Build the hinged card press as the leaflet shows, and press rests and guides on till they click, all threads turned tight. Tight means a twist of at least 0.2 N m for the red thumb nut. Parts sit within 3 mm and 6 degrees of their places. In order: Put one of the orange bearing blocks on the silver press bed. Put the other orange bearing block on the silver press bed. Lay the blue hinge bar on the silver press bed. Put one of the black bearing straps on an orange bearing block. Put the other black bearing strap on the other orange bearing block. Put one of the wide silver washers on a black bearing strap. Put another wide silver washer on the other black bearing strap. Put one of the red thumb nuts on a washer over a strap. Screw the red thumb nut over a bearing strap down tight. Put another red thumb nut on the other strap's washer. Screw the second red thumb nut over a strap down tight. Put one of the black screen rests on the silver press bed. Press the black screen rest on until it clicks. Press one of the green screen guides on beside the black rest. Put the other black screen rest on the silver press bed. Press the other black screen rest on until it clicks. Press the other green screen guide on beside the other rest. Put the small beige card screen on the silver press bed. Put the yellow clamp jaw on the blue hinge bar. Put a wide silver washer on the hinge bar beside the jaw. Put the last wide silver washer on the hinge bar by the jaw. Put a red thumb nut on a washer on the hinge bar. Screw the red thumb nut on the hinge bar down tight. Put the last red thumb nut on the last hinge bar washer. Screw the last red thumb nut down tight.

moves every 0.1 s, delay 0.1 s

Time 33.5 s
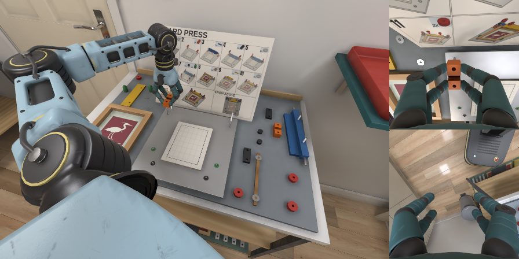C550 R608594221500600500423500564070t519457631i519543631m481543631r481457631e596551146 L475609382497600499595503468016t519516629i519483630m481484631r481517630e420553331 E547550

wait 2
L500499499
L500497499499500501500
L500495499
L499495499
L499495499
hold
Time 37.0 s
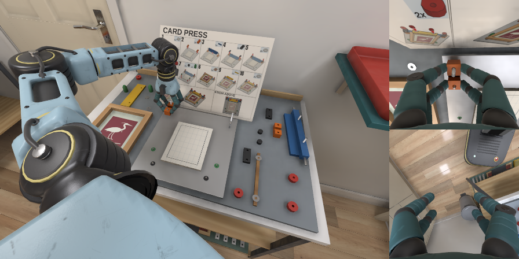C550 R608594221500600500423500564070t519457631i519543631m481543631r481457631e596551146 L475619381496600497595503469016t519516629i519483630m481484631r481517630e421553332 E547550

L500503499
hold
hold
L500498499t500473485i500541472m500541470r500459471
L499495499t500489496i500518493m500518492r500482493
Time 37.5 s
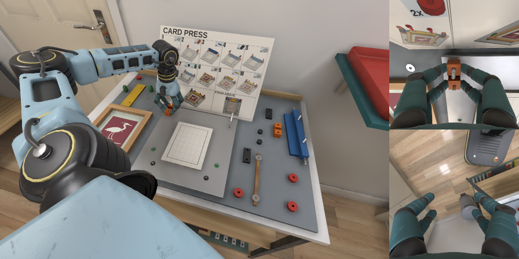C550 R608594221500600500423500564070t519457631i519543631m481543631r481457631e596551146 L475620381496600497595503469016t519516629i519483630m481484631r481517630e421553332 E547550

L499492499t500501500i500499500m500499500r500501500
L500488499t500503500i500497500m500497500r500503500
L501480499t500504500i500496500m500496500r500505500
L504471498t500506501i500495500m500492500r500506500
L514461496500500499500t500506501i500495500
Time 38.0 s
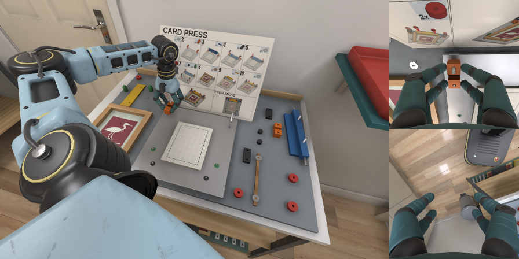C550 R608594221500600500423500564070t519457631i519543631m481543631r481457631e596551146 L475616381496600497595503469025t519520629i519479631m481480631r481522631e421553332 E547550

L525456493t500504501m500496500
L539461490501500499500
L551471487501500499500
L559484485502499498500
L562492484e536485519
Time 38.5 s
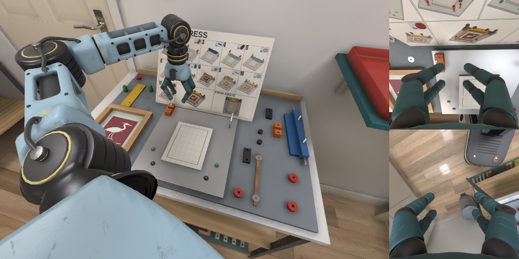C550 R608594221500600500423500564070t519457631i519543631m481543631r481457631e596551146 L490602378497600498595502469034t519525631i519475631m481475631r481525631e428549337 E547550

L561497484e538485518
L557498486501500498500e539485516
L547499488501500498500e533488512
L535499491
L521499494
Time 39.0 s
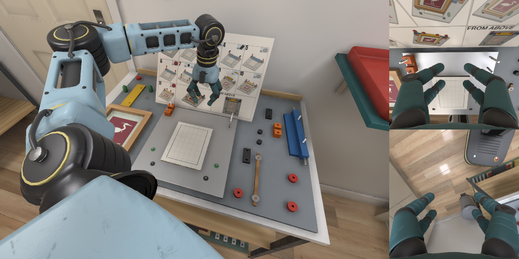C550 R608594221500600500423500564070t519457631i519543631m481543631r481457631e595551146 L510601373499600499595501469034t519525631i519475631m481475631r481526631e440545342 E547550

hold
hold
L500500499500500499500
hold
hold
B500499500
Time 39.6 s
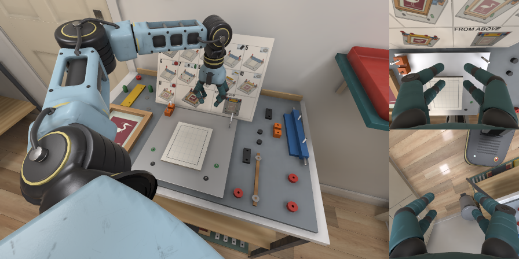C550 R608594221500600500423500564070t519457631i519543631m481543631r481457631e596551146 L514601372500600500595500469034t519525631i519475631m481475631r481526631e443544343 E547550

B504493500
B511482500
B519469500
B526458500
B530451500
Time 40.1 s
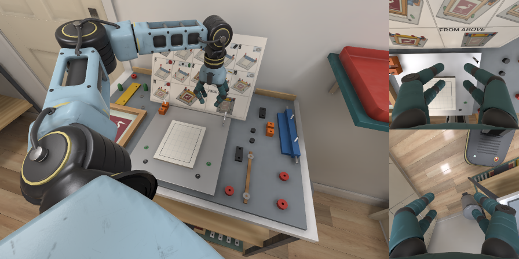C550 R609594221501600500423500564070t519457631i519543631m481543631r481457631e595551146 L515601372501600499595499469034t519525631i519475631m481475631r481526631e443544343 E547550

B532448500
B530449500
B527455501
B521465501
B515476500
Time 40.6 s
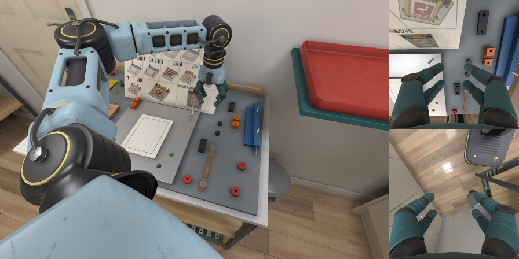C550 R607595221500600500423499564070t519457631i519543631m481543631r481457631e594551147 L514601372500600500595500469034t519525631i519475631m481475631r481526631e442544343 E547550

hold
L496500501
hold
hold
hold
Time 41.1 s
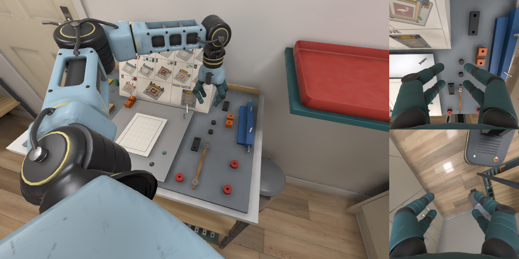C550 R608594221500600500423500564070t519457631i519543631m481543631r481457631e596551146 L514601372501600500595499469034t519525631i519475631m481475631r481526631e444544342 E547550

hold
hold
hold
hold
L509503497
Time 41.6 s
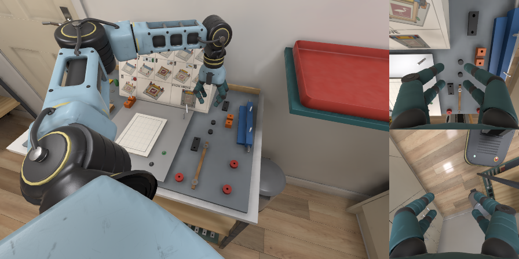C550 R608594221500600500423500564070t519457631i519543631m481543631r481457631e595551146 L514601372500600500595500469034t519525631i519475631m481475631r481526631e443544343 E547550

L522508495
L538516492500499500500
L548524490
L547529489
L539532490501499500500
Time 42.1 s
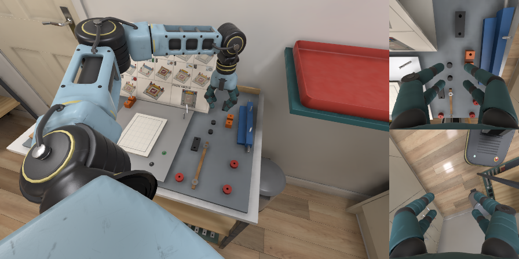C550 R608594221500600500423500564070t519457631i519543631m481543631r481457631e596551146 L526606370500600499595500470034t519525631i519475631m481475631r481526631e452543345 E547550

L525529493
L513524496
L504516498
L500511499
L499506500500500499500
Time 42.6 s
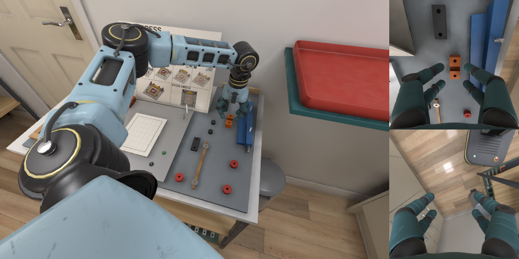C550 R608594221500600500423500564070t519457631i519543631m481543631r481457631e595551146 L534616368499600500596501471034t519525631i519475631m481475631r481526631e462546346 E547550

L499504500
hold
hold
L499500499
hold
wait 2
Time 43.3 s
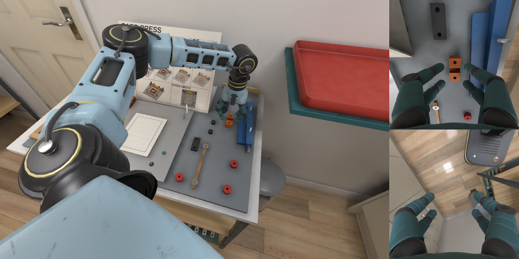C550 R608594221500600500423500564070t519457631i519543631m481543631r481457631e595551146 L534618368500600500596500471034t519525631i519475631m481475631r481526631e462547346 E547550

L500506500
L501512500
L501515500
L500513500
hold
L499504499
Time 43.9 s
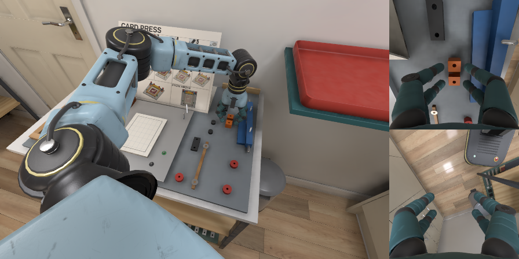C550 R608594221500600500423500564070t519457631i519543631m481543631r481457631e595551146 L534622368500600500596500471034t519525631i519475631m481475631r481526631e463549346 E547550

hold
hold
hold
Lt500495500i500505500m500505500r500495500
Lt500491500i500510500r500490500
Lt500496500m500505500r500494500
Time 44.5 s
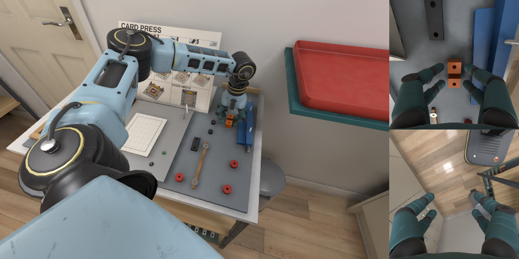C550 R608594221500600500423500564070t519457631i519543631m481543631r481457631e595551146 L534623368500600500596500471032t519524631i519475631m481476631r481525631e463549346 E547550

Lt500496500i500504500m500505500r500495500
Lt500501500i500499500m500505500r500496500
Lt500494498i500510497m500510497r500490497
Lt500479490i500534482m500532483r500468482
Lt500467480i500548463m500546464r500454463
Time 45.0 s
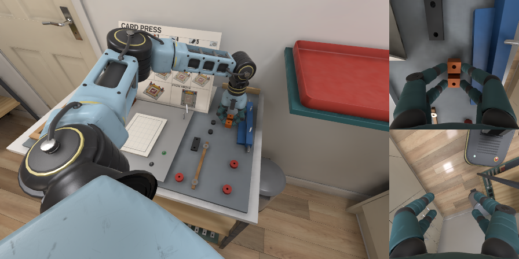C550 R608594221500600500423500564070t519457631i519543631m481543631r481457631e595551146 L534623368500600500596500471021t519519631i519481631m481481631r481518631e463549346 E547550

L499498499t500466479i500548460m500547461r500452460
L499494499t500468480r500454462
L497489500
L491480501
L481473503r500454461
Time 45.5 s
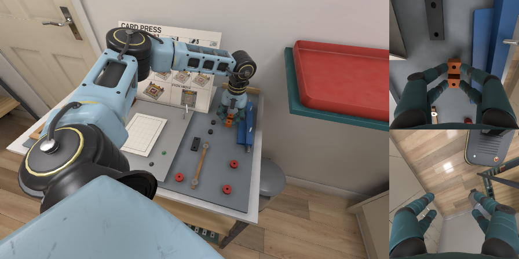C550 R608594221500600500423500564070t519457631i519543631m481543631r481457631e595551146 L534622368500600500596500471016t519516629i519483630m481483630r481516630e463548346 E547550

L465469505e468489497
L450468508
L439471509
L434473510
L432476510
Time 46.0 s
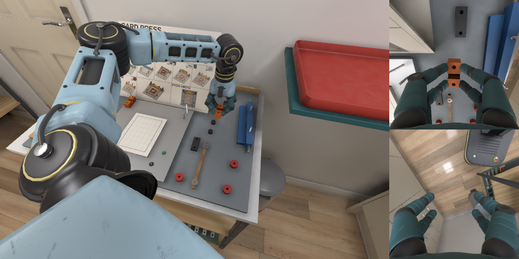C550 R608594221500600500423500564070t519457631i519543631m481543631r481457631e595551146 L521611370501600500596500471016t519516629i519483630m481483630r481516630e449545345 E547550

L433479510i500548459m500547460
L438484509
L447490508
L464498505
L479505503
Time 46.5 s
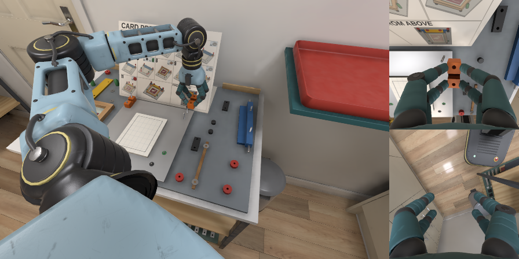C550 R608594221500600500423500564070t519457631i519543631m481543631r481457631e596551146 L495603375501600500596499471016t519516629i519483630m481483630r481516630e427549336 E547550

L490508501
L496508500
L498505499
L499503499
hold
